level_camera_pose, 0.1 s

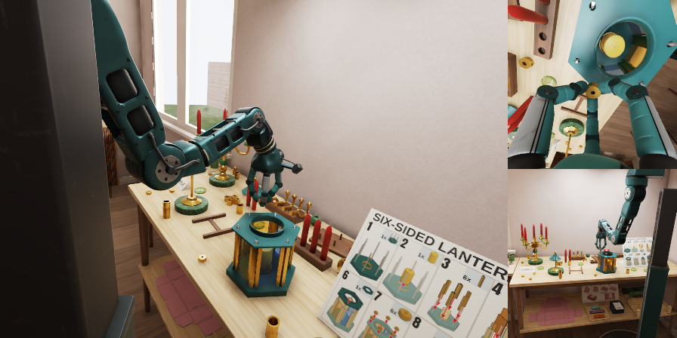R 57 336 709, -1 100 -1, -88 -1 -48, 19, tips 0 -17 152, 16 9 152, -15 9 152. Base. Camera 544, 3 33 95, 100 -9 0
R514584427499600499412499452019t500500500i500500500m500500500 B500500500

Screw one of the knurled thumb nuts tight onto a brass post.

R525586427500600500413500451004t500510495i484492491m516493491
